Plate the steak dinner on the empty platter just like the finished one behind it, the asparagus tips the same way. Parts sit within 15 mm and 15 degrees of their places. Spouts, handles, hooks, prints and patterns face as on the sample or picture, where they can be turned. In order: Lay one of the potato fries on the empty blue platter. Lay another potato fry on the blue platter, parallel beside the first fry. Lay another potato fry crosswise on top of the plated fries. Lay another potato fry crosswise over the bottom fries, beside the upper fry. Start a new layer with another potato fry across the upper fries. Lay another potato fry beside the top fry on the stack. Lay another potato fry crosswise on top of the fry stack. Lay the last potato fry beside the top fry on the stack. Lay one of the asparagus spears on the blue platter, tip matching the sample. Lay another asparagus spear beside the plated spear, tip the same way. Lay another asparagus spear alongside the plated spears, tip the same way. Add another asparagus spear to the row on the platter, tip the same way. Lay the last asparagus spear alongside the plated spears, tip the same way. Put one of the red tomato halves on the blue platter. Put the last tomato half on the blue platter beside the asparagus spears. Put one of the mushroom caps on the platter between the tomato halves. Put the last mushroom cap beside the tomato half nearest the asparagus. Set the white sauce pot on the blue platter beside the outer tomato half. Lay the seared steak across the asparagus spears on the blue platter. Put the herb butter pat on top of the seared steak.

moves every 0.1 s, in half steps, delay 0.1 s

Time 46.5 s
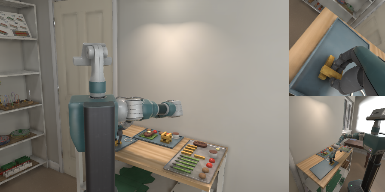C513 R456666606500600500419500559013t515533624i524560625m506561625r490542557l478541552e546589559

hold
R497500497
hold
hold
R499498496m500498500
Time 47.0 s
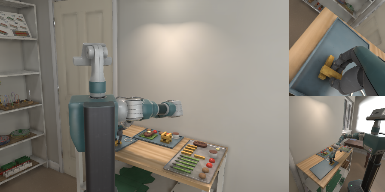C513 R456666606500600500419500559013t515533624i524560625m506561625r490542557l478541552e546589559

R499496496t500503500i500499500m500499500
R499492496t500499500i500501500m500500499
R498486499t500499500i500501500m500501500
R498476499t500498500i500502500m500502500
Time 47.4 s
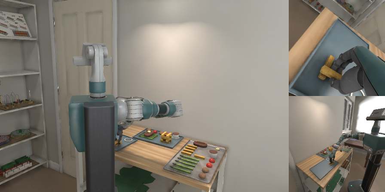C513 R456665606500600500419500558015t515532624i524561625m506561625r490542557l478541552e546589559

R501466496t500498500i500502500m500503500
R516458490500504500500t500497500i500503500m500503500
R538454485500508500500t500497500i500503500r500498502l500499502
R574464475500516500500m500502500r500499504l501498503
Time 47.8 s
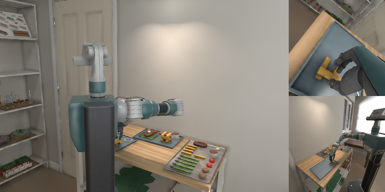C513 R458658606500600500420500560020t515530624i524564625m506565625r490542557l478541552e548586557

R607478465500524500500i500502500l501499505
R628492460500532500500t500499500m500501500r500500503
R632498459500536500500r500500502l500500503
R626500461498538500500r500500502
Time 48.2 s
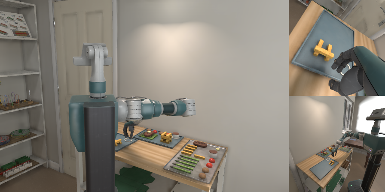C513 R480654599500600501432500573023t515528624i524566625m506566625r490541562l479539557e561581541

R622502459498538500500r500500502l500500502
R617500463500538500500r500500502
R615502463500540500500r500500502e524468398
R611500464500540500500
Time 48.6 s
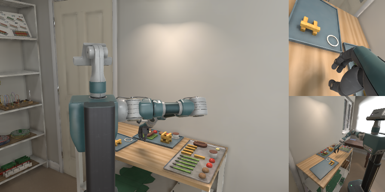C513 R505654592500600500453500588024t515528624i524566625m506566625r490541564l478539559e570574518

R609500467500540500500r500499501
R609500467498540499500r500499501
R607500467500540500500
R607500467500540500500
